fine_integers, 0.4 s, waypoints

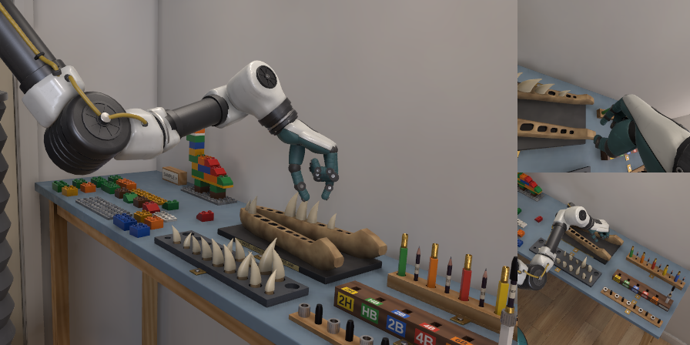R 475 -535 955, -4 -15 -99, 70 -71 7, 11, tips 15 29 124, 15 65 126, 7 44 74, -10 40 66, -22 39 59. Base. Camera -419 -1017 1195, 81 55 -20, 57 -82 4
47535,-53516,95499,27941,11390,-1472,1086,1527,2864,12429,1504,6516,12567,658,4385,7409,-977,4042,6576,-2162,3929,5906,0,0,0

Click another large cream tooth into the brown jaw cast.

47760,-53603,95358,27949,11392,-1508,1049,1543,2856,12428,1495,6537,12599,660,4311,7365,-983,3967,6515,-2141,3928,5909,4855,9274,-1441
